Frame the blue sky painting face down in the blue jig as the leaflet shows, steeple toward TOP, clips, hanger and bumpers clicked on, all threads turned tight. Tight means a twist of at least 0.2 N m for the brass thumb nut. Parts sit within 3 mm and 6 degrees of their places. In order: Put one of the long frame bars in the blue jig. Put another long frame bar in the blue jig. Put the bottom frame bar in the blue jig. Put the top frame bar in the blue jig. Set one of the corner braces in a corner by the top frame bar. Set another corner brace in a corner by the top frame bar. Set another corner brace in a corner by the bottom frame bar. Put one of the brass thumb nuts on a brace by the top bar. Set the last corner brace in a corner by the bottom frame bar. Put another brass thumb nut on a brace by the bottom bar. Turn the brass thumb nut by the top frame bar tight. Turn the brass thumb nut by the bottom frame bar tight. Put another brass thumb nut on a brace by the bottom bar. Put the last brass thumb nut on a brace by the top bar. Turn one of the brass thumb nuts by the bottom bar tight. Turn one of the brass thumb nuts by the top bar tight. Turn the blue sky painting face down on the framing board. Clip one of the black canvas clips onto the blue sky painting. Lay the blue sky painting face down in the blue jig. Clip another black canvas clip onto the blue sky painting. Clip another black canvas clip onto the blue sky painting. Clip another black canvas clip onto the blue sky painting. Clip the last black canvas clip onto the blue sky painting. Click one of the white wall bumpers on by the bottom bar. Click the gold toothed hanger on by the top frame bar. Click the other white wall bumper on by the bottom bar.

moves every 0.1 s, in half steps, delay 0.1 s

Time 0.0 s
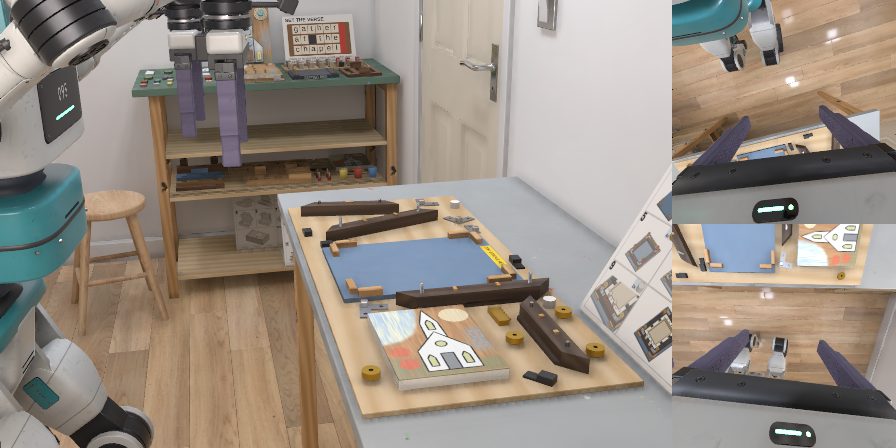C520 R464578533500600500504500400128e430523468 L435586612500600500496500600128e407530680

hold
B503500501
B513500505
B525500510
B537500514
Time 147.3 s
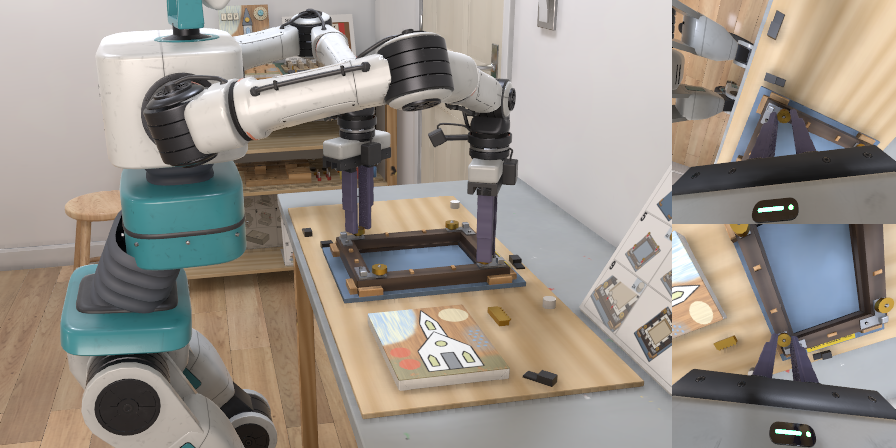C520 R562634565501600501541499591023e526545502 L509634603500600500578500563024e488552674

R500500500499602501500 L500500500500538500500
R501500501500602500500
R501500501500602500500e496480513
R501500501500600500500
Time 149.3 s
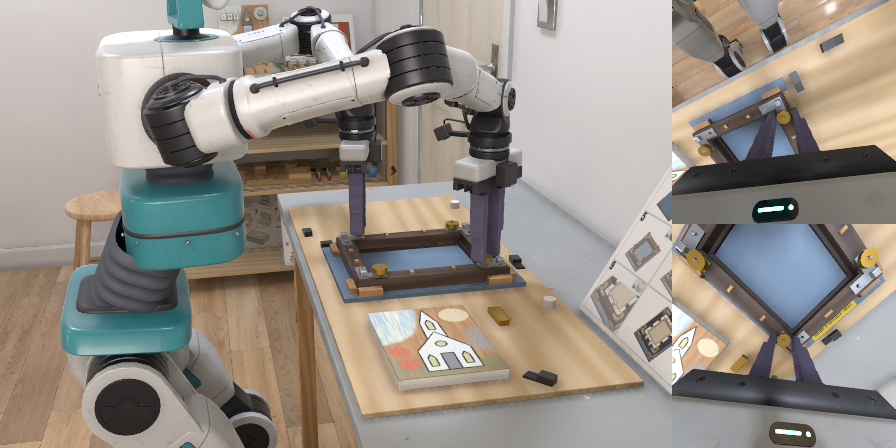C520 R562634566500600500562499578029e525544503 L509634603500600500502500600030e488551674

R500500500500390500500 L500500500500390500500
R500500500500390500500 L500500500499390501500
R500500500500390500500e500506497 L500500500499390501500e500490497
R499500501500390500500 L500500500500390500500
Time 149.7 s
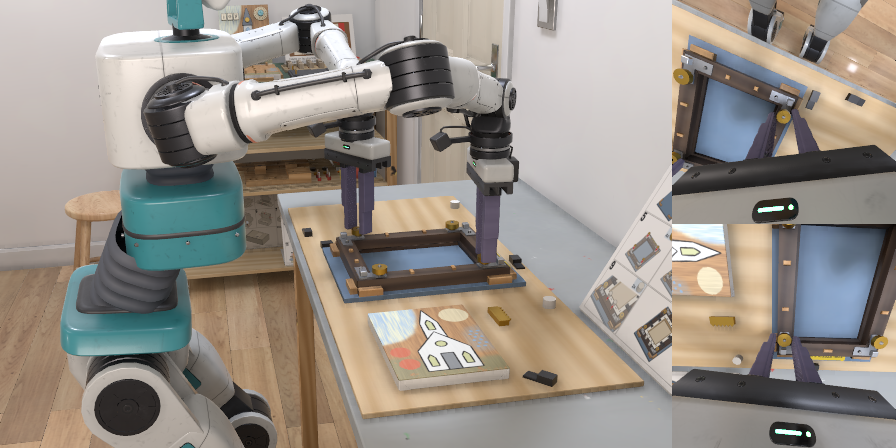C520 R562634565500600500484500599029e526547502 L509634603500600500427500569030e488550674

R500500500500390500500 L500500500500390500500
R500502500500390500500 L500500500500390500500
R500500500500390500500 L500500500500390500500
R500500500500390500500 L500500500500390500500e500486494
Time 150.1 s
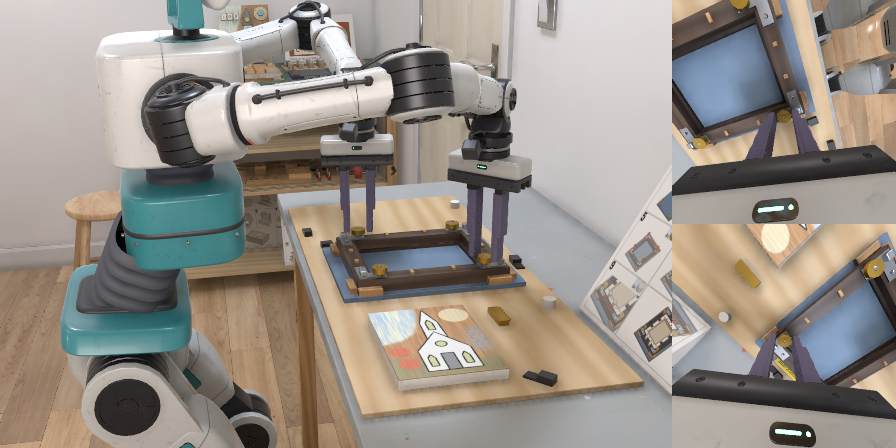C520 R562634566500600500416500555029e526549501 L509634603500600500400500492030e488548673

R500500500500390500500 L500500500500390500500
R500500500500390500500 L501500499500390500500
R500500500500390500500e500506497 L500500500500390500500
R500500500500390500500 L500500500500390500500
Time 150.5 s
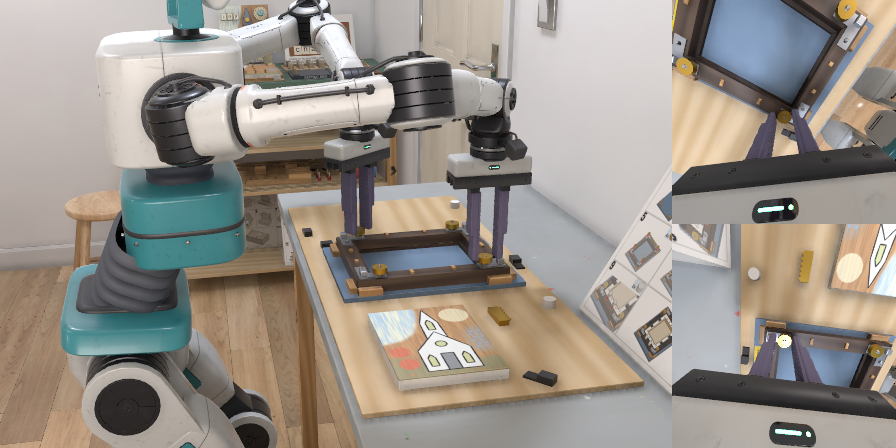C520 R562634566500600500403500475029e527552501 L509634603500600500439500421030e488545672

R500500500500390500500 L500500500500390500500e499486496
R500500500500390500500 L500500500500390500500
R499500499499390501500 L500500500500390500500
R500500500500390500500e500500500 L500500500500390500500
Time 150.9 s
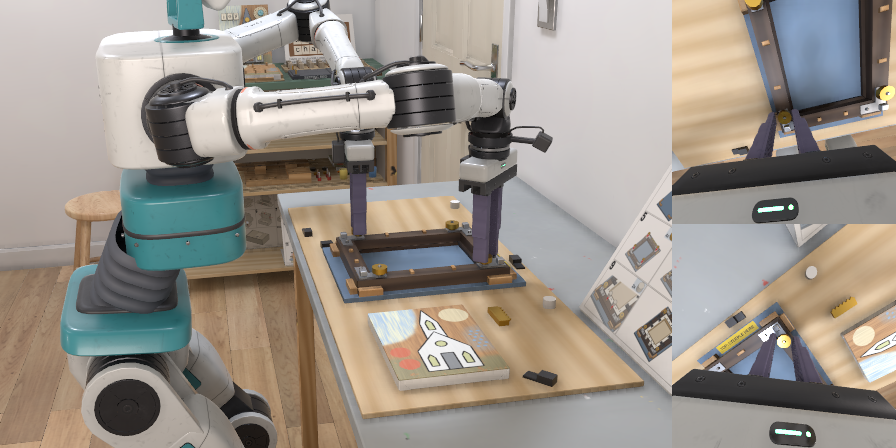C520 R562634565500600500454500411029e527554500 L509634603500600500517500401030e488543671

R500500500500390500500 L500498500500390500500
R501500499500394500500 L500500500500394500500e498482493
R500500500500408500500 L500502500500408500500
R500500500500430500491 L500500500500430500491
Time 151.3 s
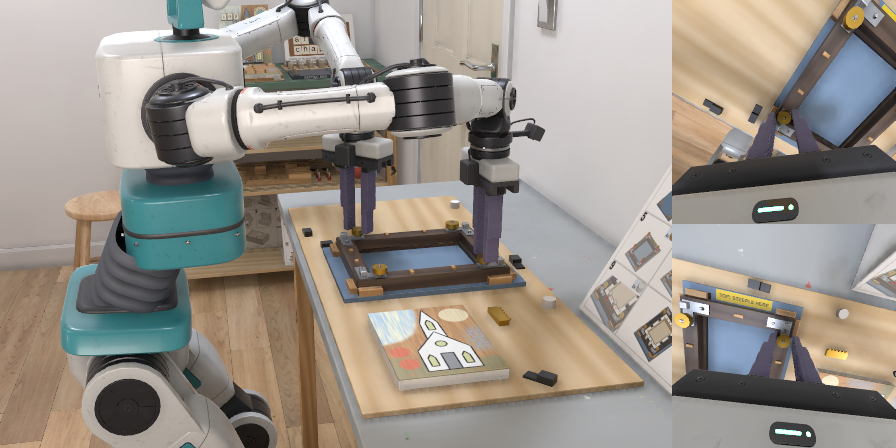C520 R562634565500600500532500405029e527554500 L509634603500600500583500444030e487540670

R500500500500460500500 L497500500500460500500
hold
L500500500
hold
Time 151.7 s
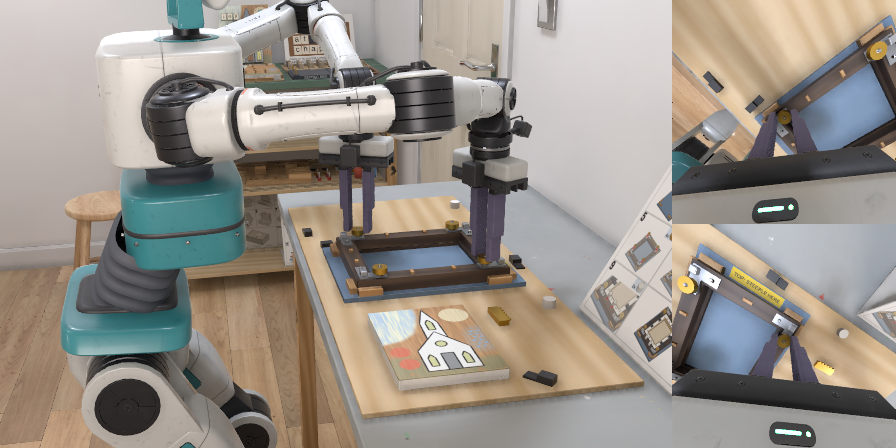C520 R562633566500600500554500416023e527555500 L509634603500600500594500467024e487539670

hold
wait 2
R500500500500528500500 L500500500501528501500
R500500500500558500500 L500500500501558501500
R500500500500584500500 L500500500500584500500
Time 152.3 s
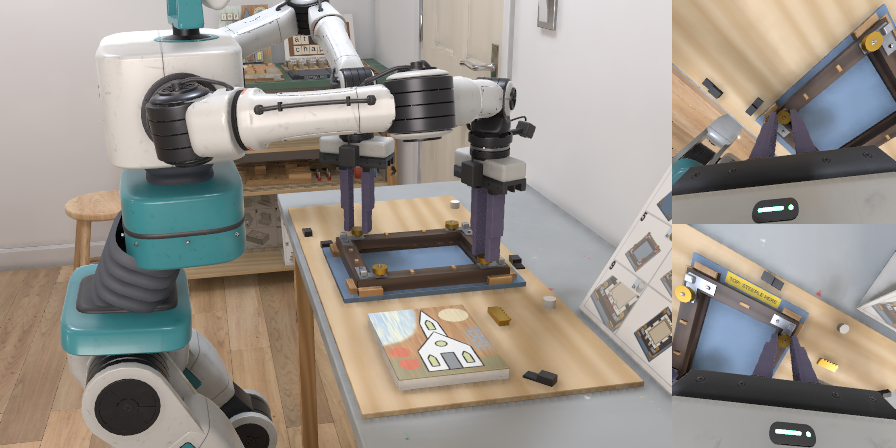C520 R562633565500600500541500409023e527555500 L509634603500600500588500453024e487539670

R500500500500600500500 L501500501500600500500
R500500500500608500500e499490504 L500500500500608500500e501510504
R500500500500610500500 L500500500500610500500
R500500500500610500500 L500498500500610500500
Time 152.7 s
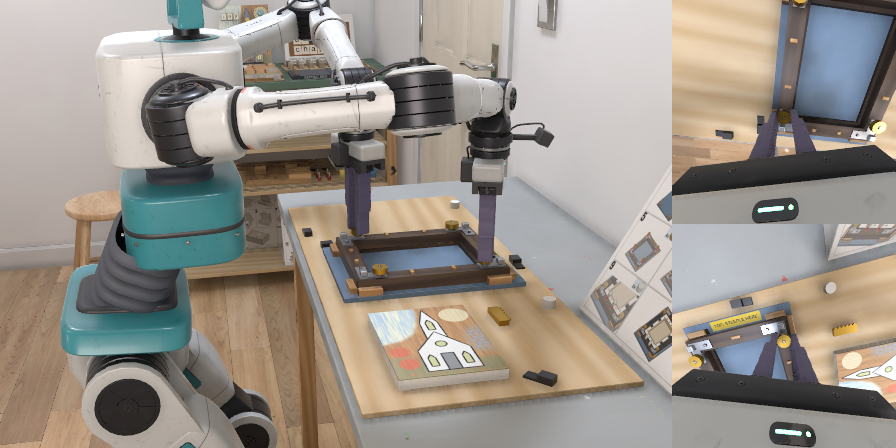C520 R562634565500600500468500405023e527554500 L509634603500600500532500405024e488542671

R500500500500610500500 L500498500500610500500
R500500500500610500500 L501500501500610500500e500506503
R501500501500610500500 L501500501500610500500
R501500501500610500500e499486504 L501500501500608500500
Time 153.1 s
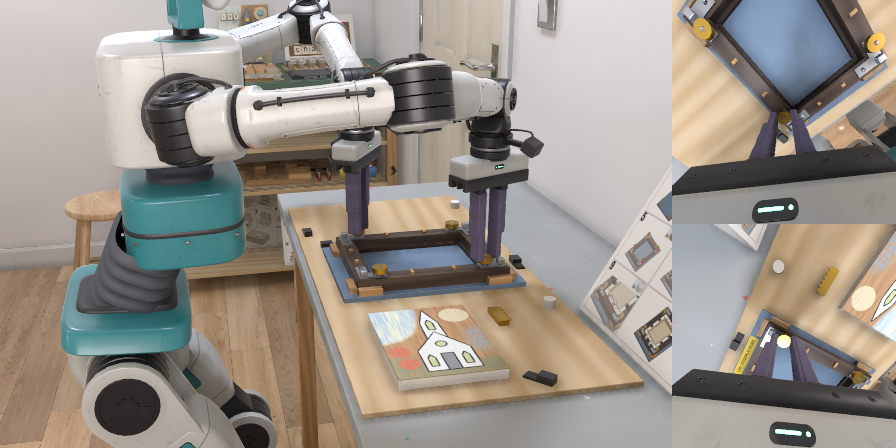C520 R562634565500600500409500460023e527553500 L509634603500600500452500412024e488545672

R501500501500610500500 L501500501500608500500
R501500501500610500500 L499500501500610500500
R500500503500610500500 L500500500500610500500
R501500501500610500500 L500500500500610500500e500502500
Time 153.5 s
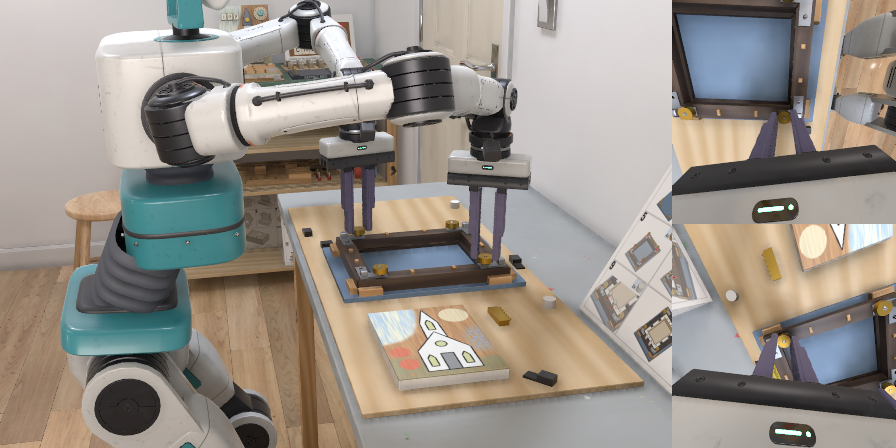C520 R562634565499600500409499540023e526550501 L509634603500600500403500476024e488547673

R501500501501610499500 L500500500500610500500
R501500501500610497500e497482503 L500498500500610500500
R501500501500610500500 L500500500500610500500
R501500501500610500500 L500500500500610500500
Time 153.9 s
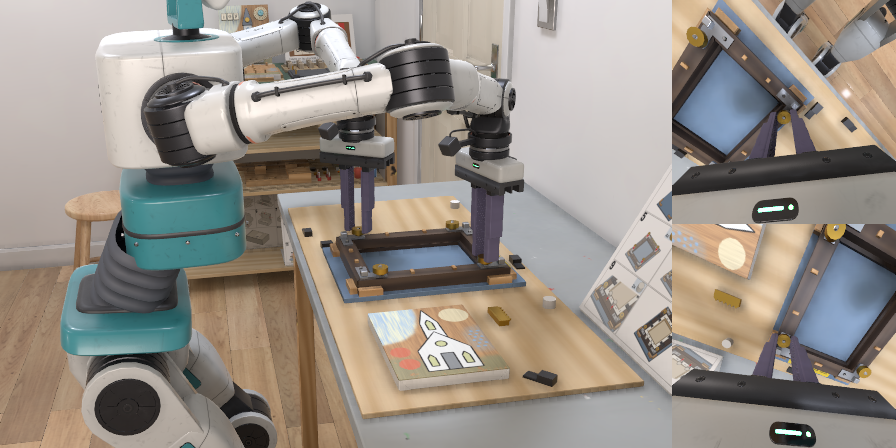C520 R562634565500600500468500595023e526548501 L509634603500600500417500555024e488548673

R501500501500610500500 L500500500500610500500
R501500499500608500500 L500500500500610500500
R501500499499608499500e497480509 L501500501500610500500e499502499
R501500499499610499500 L501498501500610500500
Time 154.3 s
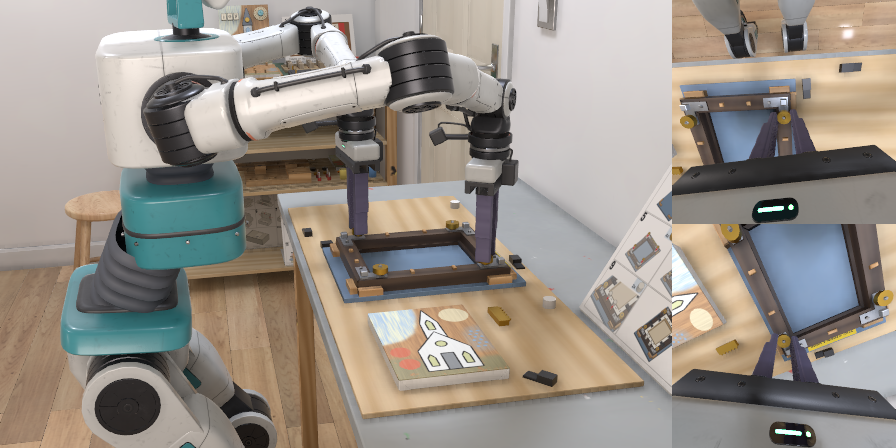C520 R562634566500600501548500588023e526546502 L509634603500600499485501599024e488551674

R500500500500610500500 L500498500500610500500
R500500500500610500500 L500500500501608499500
R500500500500608500500 L500500500501606499500
R500500500500592500500 L500500500500592500500e500500500
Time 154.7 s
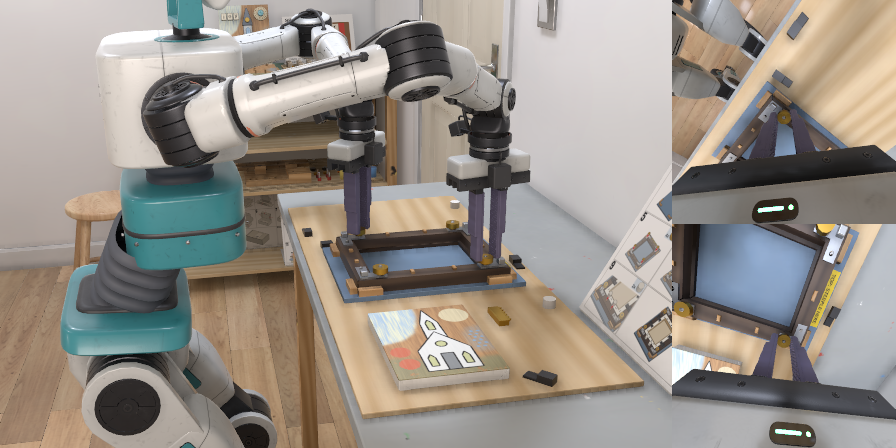C520 R562634566500600500597500524023e525542504 L509634603500600500562500579024e488552674

R500500500500570500506 L500498500500570500506
R500498500500540500500 L500498500500540500500
hold
hold
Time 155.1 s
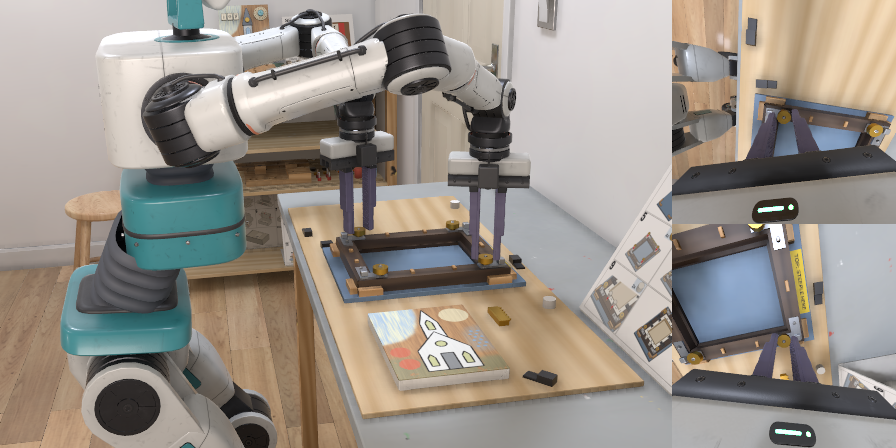C520 R562634566500600500598500480029e525540505 L509634603500600500589500545030e488552674

R499500499500494500500 L500500500500494500500
R499502499500472500500 L500500500500472500500
R500502500500444500500 L500500500500444500500
R500502500500418500500e503508500 L500498500500418500500
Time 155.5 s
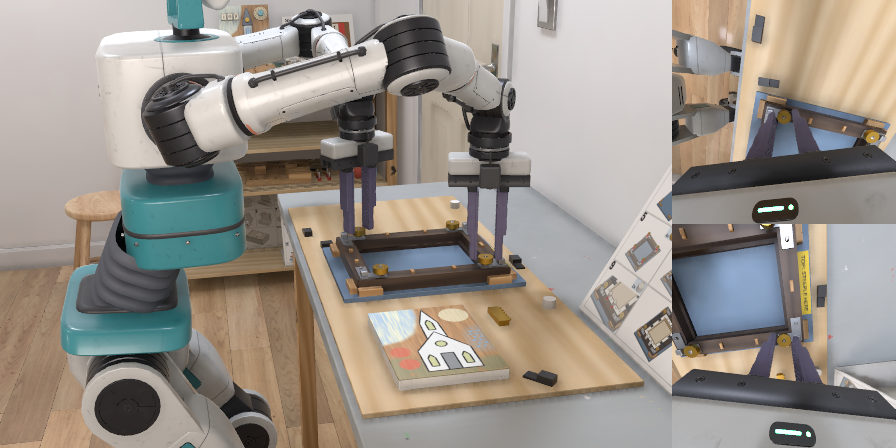C520 R562634565500600500600500495029e525541505 L509634603500600500582500558030e488552674

R500502500499400499500 L500500500500400500500
R500500500499392499500 L499500499500392500500e500490497
R500500500500390500500 L499500499500390500500
R501500499500390500500 L500500500500390500500
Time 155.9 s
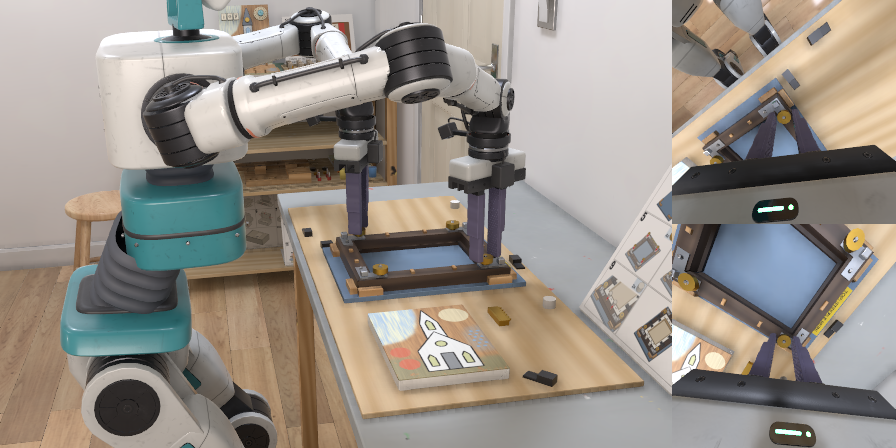C520 R562634565501600500576500565029e525543504 L509634603500600500520500598030e488551674

R500500500500390500500 L500500500499390501500e500492497
R499500501500390500500 L500500500499390501500
R501500501500390500500 L500500500500390500500
R501500499500390500500 L500500500500390500500
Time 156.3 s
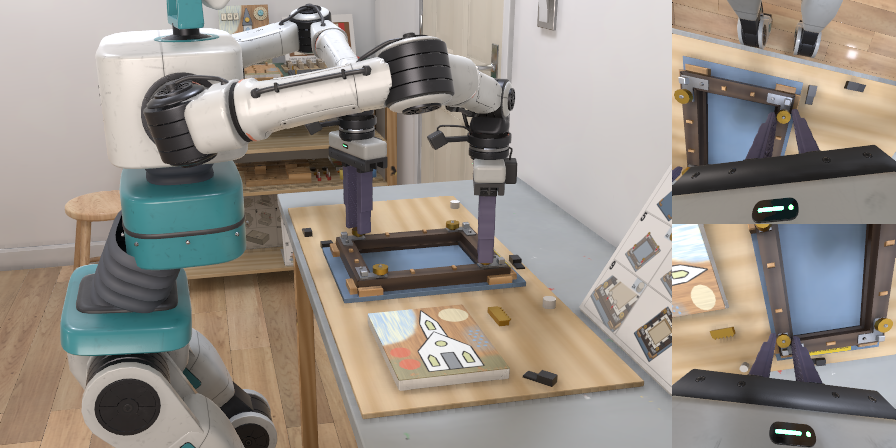C520 R562634566501600500503499600029e526546502 L509634603500600500441500581030e488549674

R500500500500390500500 L500500500500390500500e499488499
R500500500500390500500 L500500500500390500500
R499500501500390500500e501504501 L500500500500390500500
R500500500500390500500 L500500500500390500500
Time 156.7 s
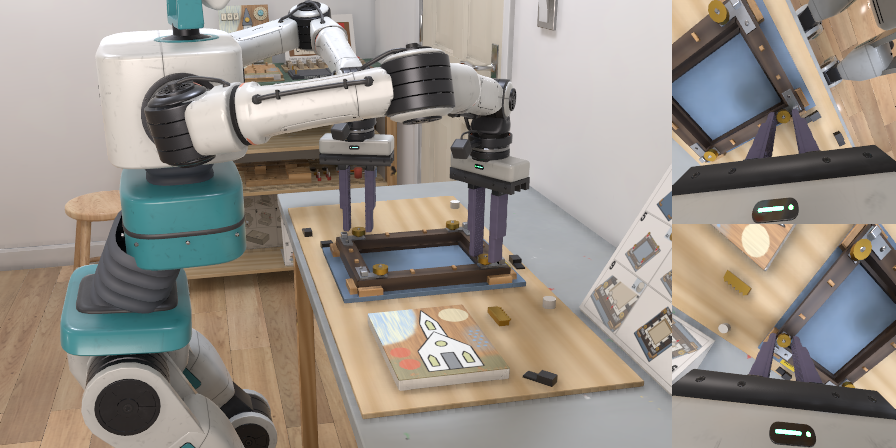C520 R562634565500600500428500570029e526549501 L509634603500600500401500511030e488548673

R500500500500390500500 L500500500500390500500
R500500500500390500500 L500500500500390500500e500490494
R500500500500390500500 L500500500500390500500
R500500500500390500500 L500498500500390500500
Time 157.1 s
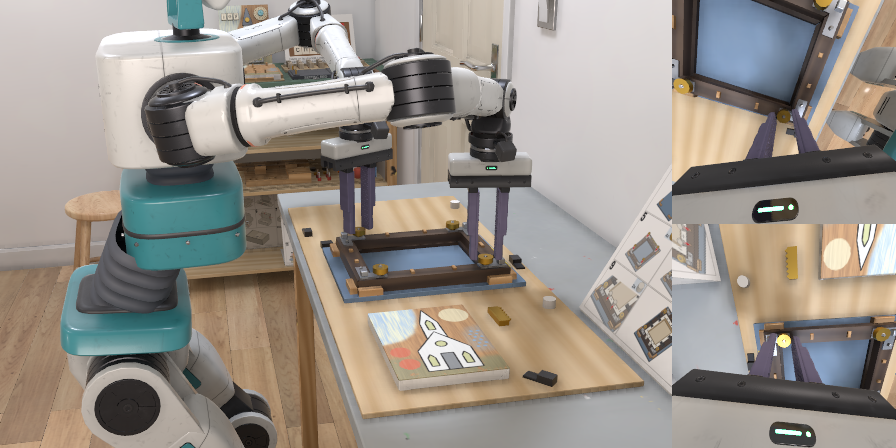C520 R562634566500600500400500494029e527551501 L509634603500600500425500434030e488546672

R500500500500390500500 L500500500500390500500e499486496
R500500500500390500500 L500500500500390500500
R499502499500390500500e501502501 L500500500500390500500
R500500500500390500500 L500500500500390500500
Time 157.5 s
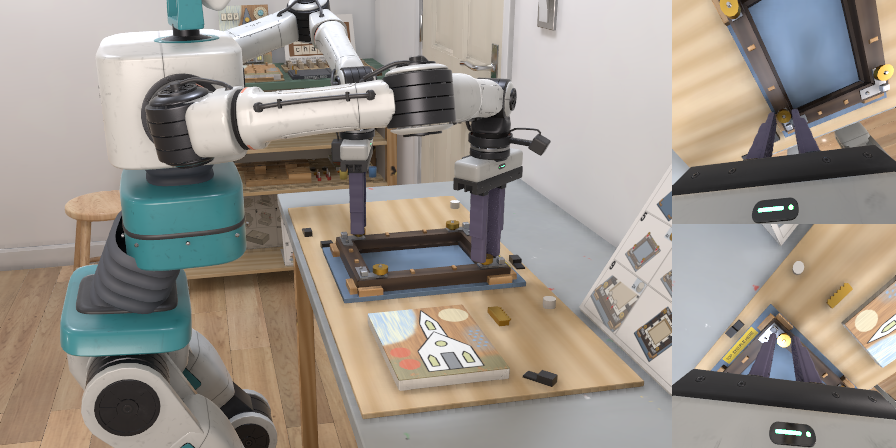C520 R562634565500600500437500422029e527554500 L509634603500600500499500400030e488543672

R500498500500390500500 L500500500500390500500
R501500499500390500500 L500500500500390500500
R500502500500392500500 L500500500500392500500e498482490
R500502500499408499500 L500500500500408500500
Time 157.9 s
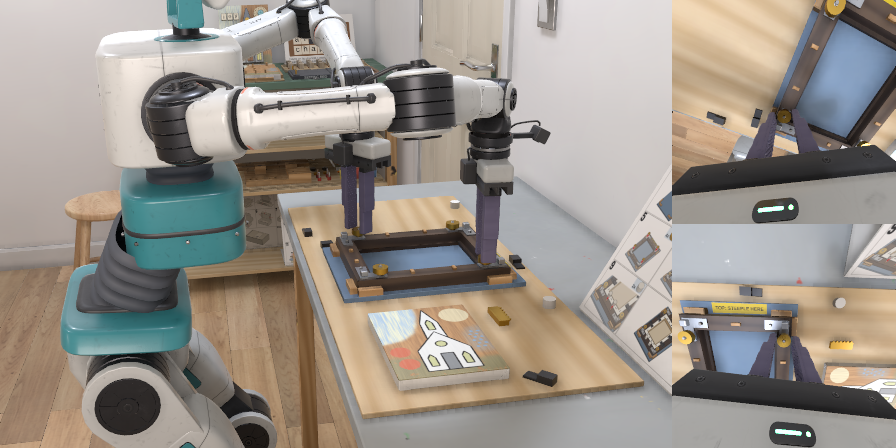C520 R562634565500600500515500401029e527555500 L509634603500600500573500432030e488541671

R500500500499430499491 L500500500500430500491
R500498500500460500500 L499500501501460501500
hold
R500500500
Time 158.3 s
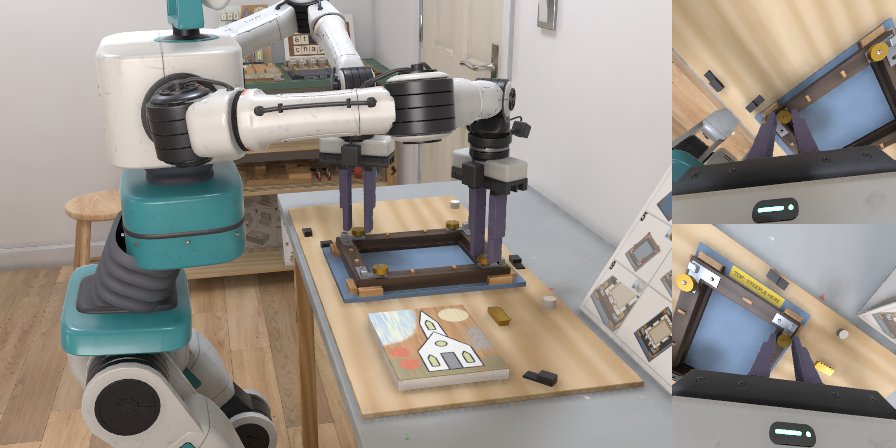C520 R562634565500600500556500417029e527556500 L509634603500600500595500469024e487538669

L500500500
hold
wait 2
R500500500500528500500 L500500500499528499500
R500500500500558500500 L500500500499558499500
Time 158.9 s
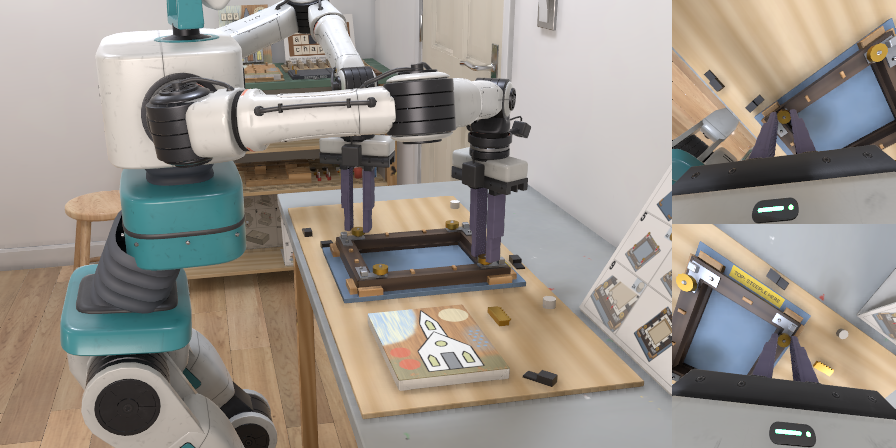C520 R562634565500600500556500417023e527556500 L509634603500600500595501469024e487538669

R500500500500584500500e500492503 L500500500500584500500
R500500500500600500500 L500500500500602500500
R500500500500608500500 L500500500500608500500
R500500500500610500500 L500500500500610500500
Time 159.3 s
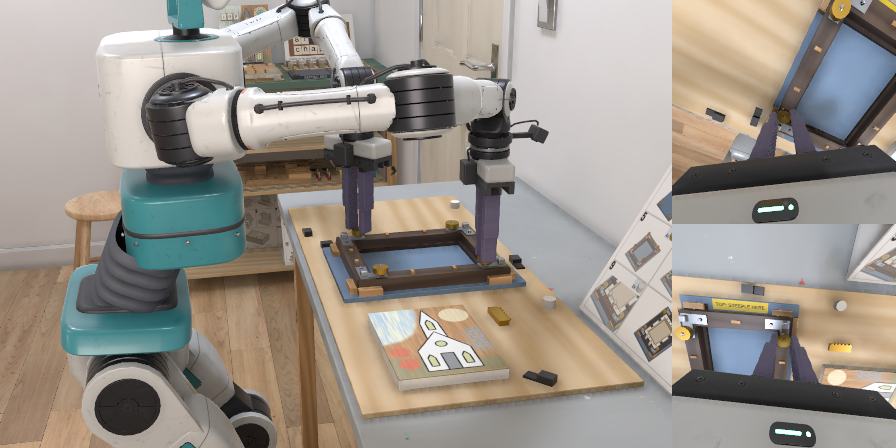C520 R562634565500600500500500400023e527555500 L509634603500600500561500421024e488541671

R500500500500610500500e499488501 L500500500500610500500e500508503
R500500500500610500500 L500500500500610500500
R500500500500610500500 L500500500500610500500
R500500500500610500500 L499500501500610500500
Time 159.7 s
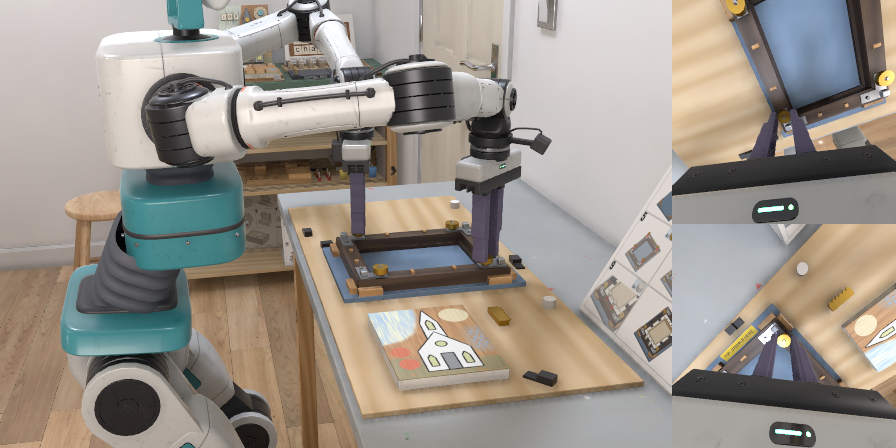C520 R562634566500600500426500432023e527553501 L509634603500600500483500401024e488544671

R500500500500610500500 L499500501500610500500e500506503
R500500500500610500500 L500500500500610500500
R500500500500610500500e497486500 L500500500500610500500
R500500500500610500500 L500500500500610500500
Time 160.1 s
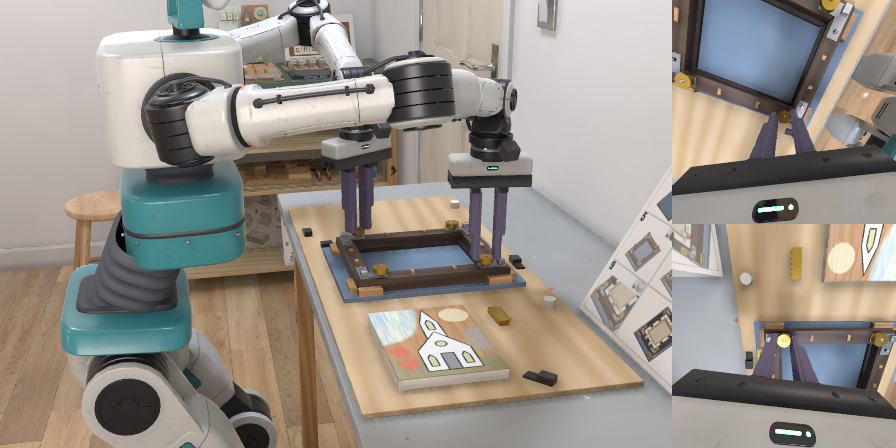C520 R562634566500600500400499509023e527552501 L509634603500600500416500446024e488546672

R500500500500610500500 L500500500500610500500
R500500500500610500500 L500500500500610500500
R500500500500610500500 L500500500500610500500e501506499
R500500500500610500500 L501500501500610500500
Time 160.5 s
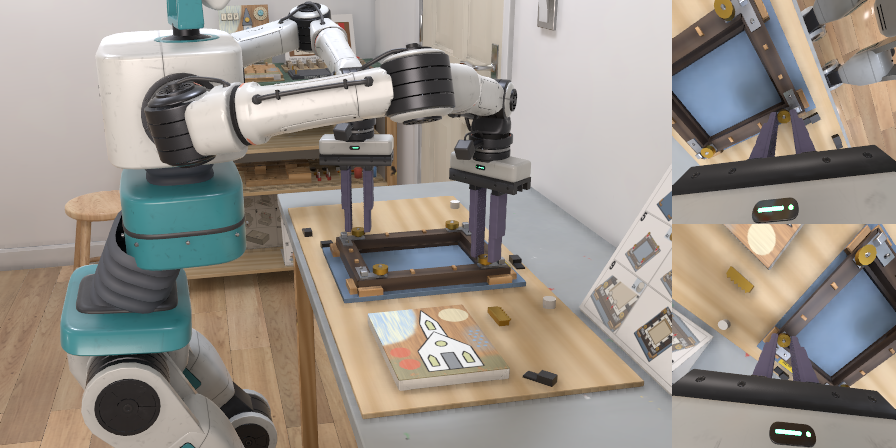C520 R562634566500600501439499580023e526549501 L509634603500600500403500526024e488549673

R500500500500610500500e499482510 L501500501500610500500
R500500500500610500500 L501500501500610500500
R500500500500610500500 L500498500500610500500
R500500500500612500500 L500498500501610499500e500498500
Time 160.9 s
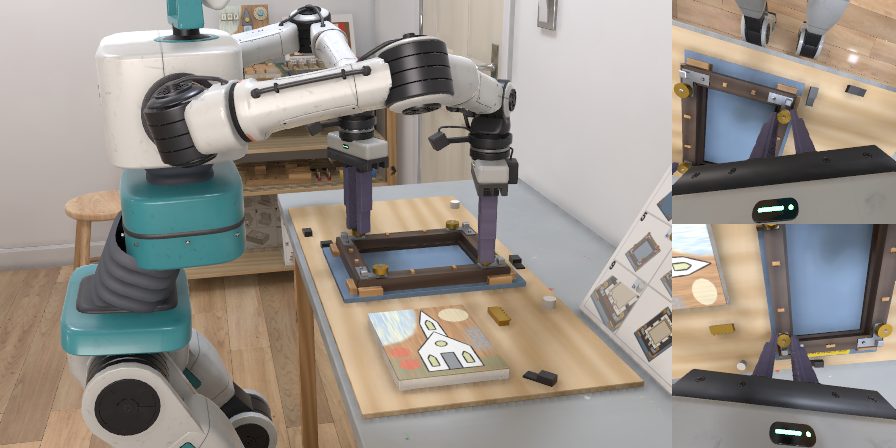C520 R562634565500600501518499598023e526546502 L509634603500600499454501589024e488550674

R500500500500612500500 L500500500501610499500
R500500500500610500500 L500500500500610500500
R500500500500610500500 L500500500500610500500
R500498500500606500500 L500498500500608500500
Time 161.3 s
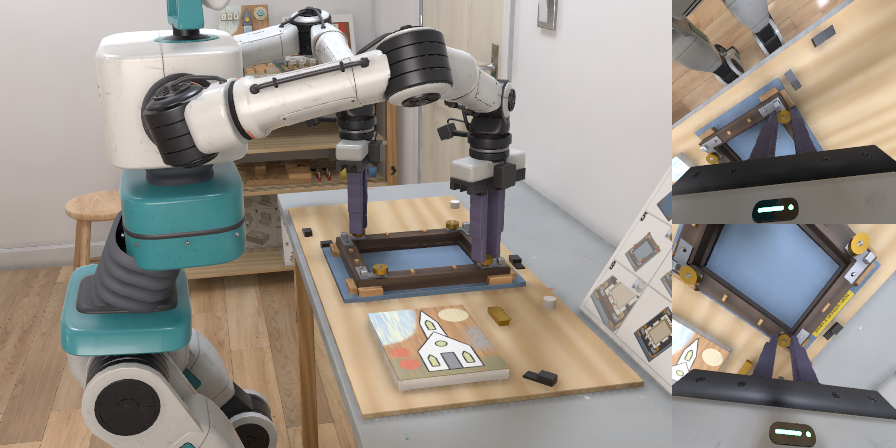C520 R562634565501600500585499552023e525544503 L509634603500600500534500594024e488551674

R500498500500590500500e496482513 L500500500500592500500e501500499
R500498500500570500506 L500500500500570500506
R500498500500540500500 L500498500501540499500
R500500500500514500500
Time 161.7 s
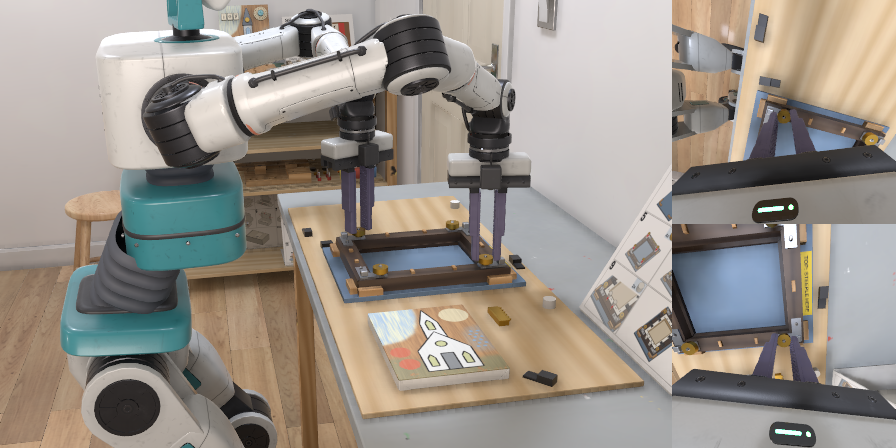C520 R562634565501600500599499487023e525540505 L509634603500600500586500551024e488552674

L500498500500502500500
hold
hold
R500500500499496501500 L500502500500494500500
